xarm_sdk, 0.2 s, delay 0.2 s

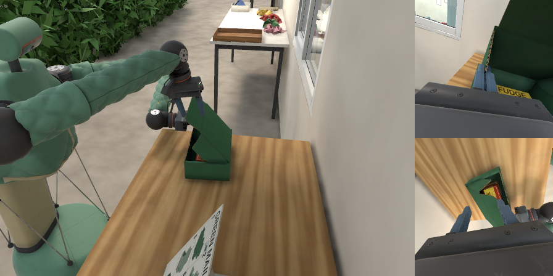R 765 -181 277, 25 8 -97, -95 24 -22, 60. L 790 39 122, 100 2 -2, 2 -100 5, 2. Base. Camera 866 -1099 753, -5 85 -53, 100 6 0
right.set_servo_cartesian([764.6, -180.7, 276.7, -167.1, 7.8, -102.2])
right.set_gripper_position(463)
left.set_servo_cartesian([789.5, 38.8, 122.0, 112.0, -87.1, 69.4])
left.set_gripper_position(16)
base.move(0.0, 0.0, 0.0)

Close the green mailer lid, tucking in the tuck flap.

right.set_servo_cartesian([784.1, -84.4, 279.2, -171.8, -0.1, -92.8])
left.set_servo_cartesian([789.9, 39.7, 122.2, 106.4, -87.4, 75.3])
left.set_gripper_position(2)
